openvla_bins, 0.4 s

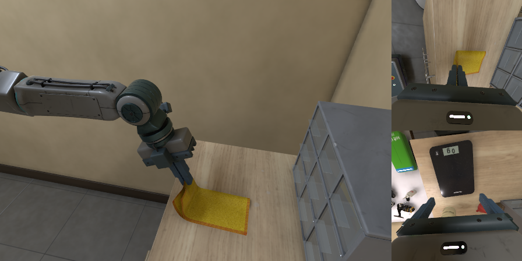R 43 269 162, -4 80 60, 19 -58 79, 110. L -22 110 581, 40 78 48, 90 -22 -39, 2. Camera 500, 4 -80 -60

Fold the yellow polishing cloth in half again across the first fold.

128 128 128 128 128 128 255 165 128 119 138 96 169 0
